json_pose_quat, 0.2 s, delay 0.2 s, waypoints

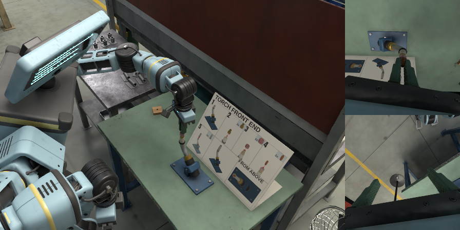R 278 -414 285, 0 0 -100, 0 100 0, 110. L 563 -42 226, 0 -1 -100, -25 97 -1, 9. Base. Camera 380 -843 1090, 13 71 -69, 99 -17 0
{"right": {"position": [0.278, -0.414, 0.285], "rotation": [0.000, 0.000, -1.000, 0.000], "gripper": 0.110}, "left": {"position": [0.563, -0.042, 0.226], "rotation": [0.001, -0.124, 0.992, -0.005], "gripper": 0.009}, "base": [0.000, 0.000, 0.000]}

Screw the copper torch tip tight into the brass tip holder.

{"left": {"position": [0.563, -0.042, 0.229], "rotation": [0.003, 0.115, 0.993, -0.001], "gripper": 0.000}, "base": [0.000, -0.001, -0.001]}
